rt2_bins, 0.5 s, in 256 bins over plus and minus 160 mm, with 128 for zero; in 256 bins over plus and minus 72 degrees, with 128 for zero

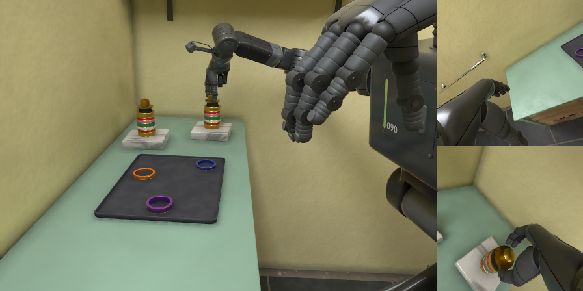R 423 -561 924, 1 0 -100, 6 -100 0, 52, tips 15 13 124, 25 79 125, 6 81 126, -10 42 56, -22 41 51. L 395 301 1092, 0 0 -100, -100 0 0, 96, tips 15 12 123, 21 -106 124, 4 -106 125, -13 -107 122, -28 -104 102. Base. Camera 562 578 1179, -13 -92 -36, -99 13 2

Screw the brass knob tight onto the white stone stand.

0 128 128 165 128 128 128 72 128 124 128 128 133 128 128 131 128 128 127 133 128 127 133 128 128 128 128 128 128 0 128 128 128 128 128 128 128 128 128 128 128 128 128 128 128 128 128 128
